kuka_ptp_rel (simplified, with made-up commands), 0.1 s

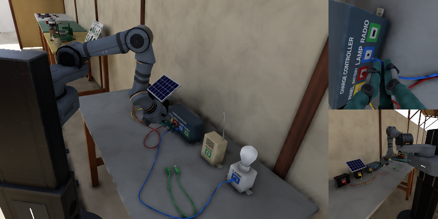R joints 21 71 64 125 132 56 9, 312 -480 57, 38 -52 -76, -92 -19 -33, 8. Torso joints 865. Base. Camera -637 -494 690, 87 6 -48, 10 -99 7

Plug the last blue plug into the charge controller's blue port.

PTP_REL {A1 -1.38, A2 -0.03, A3 0.04, A4 -0.10, A5 3.01, A6 0.81, A7 0.01}
GRIP(0.0)
